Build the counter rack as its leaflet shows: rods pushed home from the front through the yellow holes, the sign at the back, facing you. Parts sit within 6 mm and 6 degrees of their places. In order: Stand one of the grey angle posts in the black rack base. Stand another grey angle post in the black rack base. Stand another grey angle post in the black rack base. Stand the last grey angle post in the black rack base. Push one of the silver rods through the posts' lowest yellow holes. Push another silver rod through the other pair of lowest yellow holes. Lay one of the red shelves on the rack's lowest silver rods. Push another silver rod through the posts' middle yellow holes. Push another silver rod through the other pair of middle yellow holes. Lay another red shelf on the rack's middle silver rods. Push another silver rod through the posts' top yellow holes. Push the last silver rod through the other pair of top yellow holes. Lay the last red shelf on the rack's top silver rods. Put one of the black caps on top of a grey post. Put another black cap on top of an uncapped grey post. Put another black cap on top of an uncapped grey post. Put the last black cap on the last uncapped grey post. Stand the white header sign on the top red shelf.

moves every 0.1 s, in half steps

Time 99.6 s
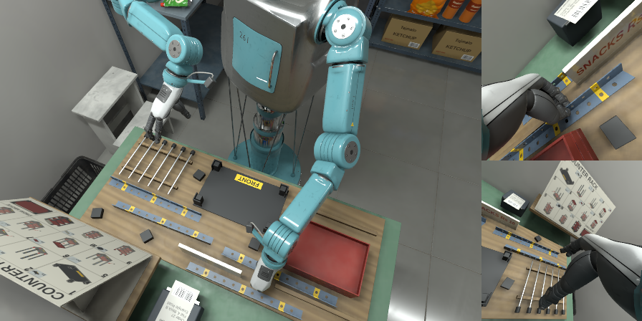C560 R451666376500600500430500428096t515488623i521606624m504606625e422613451 L515727287509597524538474589000t515460624i524448625m506448625e564663353

L479500508
L487500504
hold
hold
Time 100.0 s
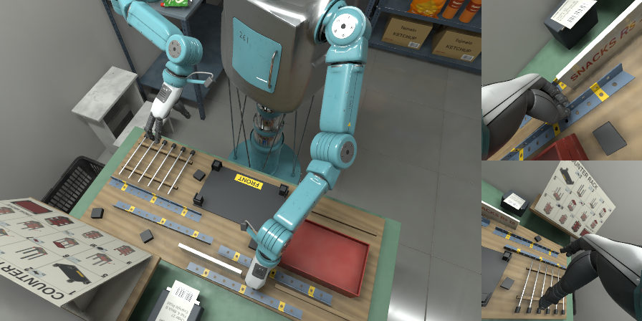C560 R451666376500600500430500428096t515488623i521606624m504606625e422613451 L512727288509597524538474589000t515460624i524448625m506448625e562663353

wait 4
R492502506 Lt502489497i499505498m500505498
R480502514501502497500 Lt499500500i500501500m500501500
R462504528501506493500 Lt500501500i500499500m500499500
R446506540502508490500 Lt500501500i500498500m500498500
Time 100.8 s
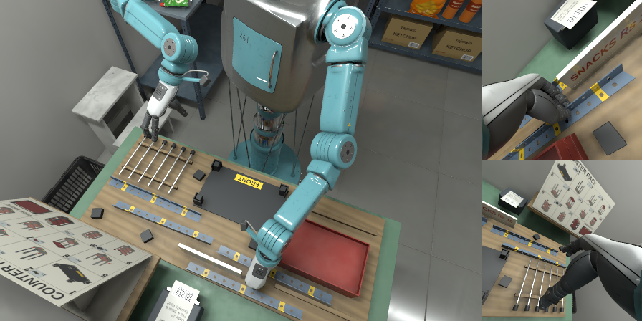C560 R447667379502600500429502430096t515488623i521606624m504606625e419613455 L512727288509597524538474589000t515462624i524448625m507447625e562663353

R431512555502508490500 Lt500501499i500497499m500497499
R422514564500508491500 L500498500t500502499i500497500m500497500
R429514563499508494500 L499490498499498498500t500507499i500492500m500493500
R441512552500508496500 L497478495t500508500m500493501
